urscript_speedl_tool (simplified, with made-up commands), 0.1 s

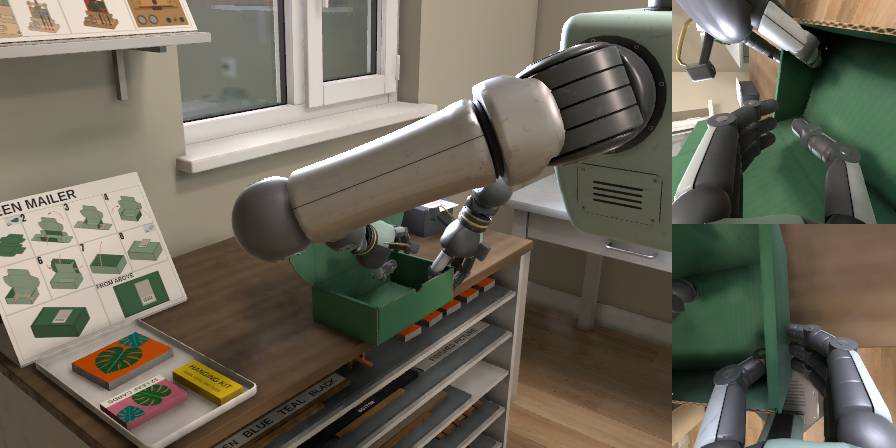R 201 569 1234, -39 91 13, 64 17 75, 5, tips 0 -10 143, 23 11 145, 0 12 145, -23 13 145. L 110 503 1225, 43 51 74, -25 86 -44, 17, tips 0 18 145, 23 -16 147, 0 -16 147, -23 -17 147. Base. Camera 1382, 0 34 94, 100 1 0

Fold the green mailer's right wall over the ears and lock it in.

right: speedl(in_tool([0.020, 0.002, -0.007, 0.00, 0.00, 0.00]), a=5)
right: rq_move(255)
right: set_thumb([0.000, 0.000, 0.000])
right: set_index([0.000, 0.000, 0.000])
right: set_middle([0.000, 0.000, 0.000])
right: set_ring([0.000, 0.000, 0.000])
left: speedl(in_tool([-0.007, 0.000, 0.003, 0.00, 0.00, 0.00]), a=5)
left: rq_move(220)
left: set_thumb([0.000, 0.000, 0.000])
left: set_index([0.000, 0.000, 0.000])
left: set_middle([0.000, 0.000, 0.000])
left: set_ring([0.000, 0.000, 0.000])
set_base([0.000, 0.000, 0.00])
